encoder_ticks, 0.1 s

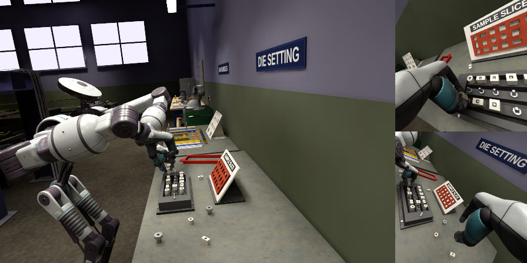R joints 122 69 -77 75 123 -73 -49, 775 -506 1182, 12 16 -98, 57 79 20, 16, tips 21 33 153, 23 84 155, 9 54 93. L joints 138 14 -116 116 78 -96 147, 622 -20 969, 2 3 -100, -66 -75 -3, 7, tips 21 -38 153, 24 -75 154, 9 -55 79. Torso joints 431. Base. Camera 1060 -1370 1497, -17 96 -22, 98 16 -8
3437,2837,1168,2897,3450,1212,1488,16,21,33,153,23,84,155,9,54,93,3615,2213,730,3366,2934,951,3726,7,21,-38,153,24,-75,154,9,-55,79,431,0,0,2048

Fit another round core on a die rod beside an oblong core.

3436,2837,1168,2896,3451,1212,1487,16,21,33,153,23,84,154,8,54,93,3614,2215,729,3368,2931,953,3729,0,22,-51,149,26,-63,150,9,-55,80,431,0,0,2048
